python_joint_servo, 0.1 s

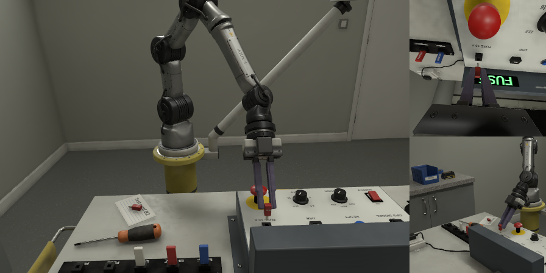R joints -43 -4 45 103 -82 27 117, 389 220 922, 64 0 -77, 1 100 0, 13. Camera 901 101 1286, -93 -1 -38, 0 100 -4
arm.servo_j([-0.753, -0.068, 0.788, 1.803, -1.425, 0.463, 2.036])
arm.gripper.move(0.013)

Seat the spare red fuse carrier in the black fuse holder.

arm.servo_j([-0.752, -0.073, 0.834, 1.780, -1.464, 0.459, 2.080])
arm.gripper.move(0.000)
